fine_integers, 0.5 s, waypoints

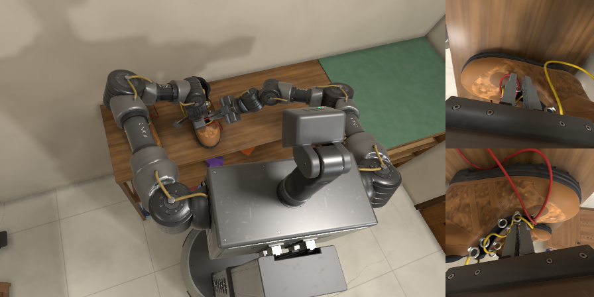R 541 73 115, 12 72 -69, -90 -21 -38, 4. L 533 139 102, 28 -7 -96, 94 21 26, 13. Base. Camera -100 242 1196, 41 -16 -90, -16 -98 10
54075,7285,11502,-19585,13286,4285,446,53278,13932,10177,18087,22248,1784,1284,0,0,0

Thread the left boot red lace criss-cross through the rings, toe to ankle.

53765,6751,12708,-19272,12582,4127,48,52544,13688,12404,17764,20478,1076,1784,4,0,1
